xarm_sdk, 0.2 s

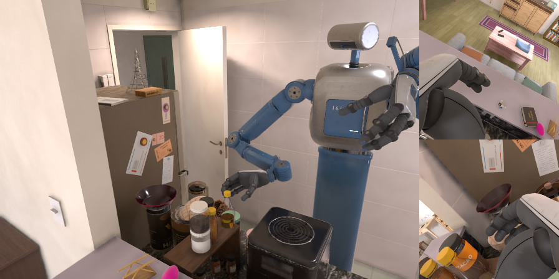R 569 -398 1280, 93 -17 -31, -18 -98 -2, 92, tips 22 10 177, 30 123 178, 6 124 178, -18 124 173, -39 127 155. L 729 63 1710, 20 -76 -62, -85 -46 28, 136, tips 21 16 175, 34 -148 177, 9 -149 178, -14 -57 94, -30 -55 85. Camera 1602 94 1957, -81 -48 -34, -50 87 -3
right.set_servo_cartesian([569.0, -398.2, 1280.4, -177.3, -71.7, -13.2])
right.set_gripper_position(575)
right.move_thumb(21.6, 9.8, 176.5)
right.move_index(29.7, 122.9, 178.3)
right.move_middle(5.8, 123.7, 177.9)
right.move_ring(-17.6, 124.1, 172.6)
right.move_little(-38.7, 127.2, 154.8)
left.set_servo_cartesian([728.6, 63.5, 1710.2, 156.0, -47.2, -43.6])
left.set_gripper_position(850)
left.move_thumb(21.3, 15.8, 175.2)
left.move_index(33.6, -148.2, 177.1)
left.move_middle(8.6, -148.9, 177.9)
left.move_ring(-14.3, -57.1, 94.2)
left.move_little(-30.4, -55.1, 84.5)

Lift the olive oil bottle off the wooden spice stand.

right.set_servo_cartesian([568.5, -399.0, 1253.0, -177.1, -71.3, -13.4])
right.set_gripper_position(579)
right.move_thumb(21.6, 9.5, 176.5)
right.move_index(29.7, 123.6, 178.2)
right.move_middle(5.8, 123.8, 177.9)
right.move_ring(-17.6, 123.6, 172.6)
left.set_servo_cartesian([728.5, 63.7, 1710.3, 156.0, -47.2, -43.7])
left.move_thumb(21.3, 15.4, 175.3)
left.move_index(33.1, -148.4, 177.0)
left.move_middle(8.6, -149.0, 177.9)
left.move_ring(-14.5, -57.6, 94.7)
left.move_little(-29.5, -55.1, 84.6)
